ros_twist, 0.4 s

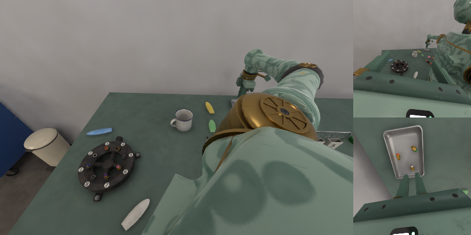R 98 -797 78, 1 -1 -100, -42 91 -1, 17. L 314 240 408, 10 -99 -7, -99 -10 -12, 110. Base. Head -61 44. Camera 106 -72 529, 35 -63 -69, -87 -48 0

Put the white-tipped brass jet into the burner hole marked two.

right_twist: {linear: {x: -0.004, y: -0.003, z: -0.023}, angular: {x: 0.00, y: 0.00, z: 0.02}}
right_gripper: {position: 0.017}
left_twist: {linear: {x: 0.000, y: 0.000, z: 0.000}, angular: {x: 0.00, y: 0.00, z: 0.00}}
left_gripper: {position: 0.110}
cmd_vel: {linear: {x: 0.000, y: 0.000}, angular: {z: 0.000}}
head: {pan: 0.00, tilt: 0.00}
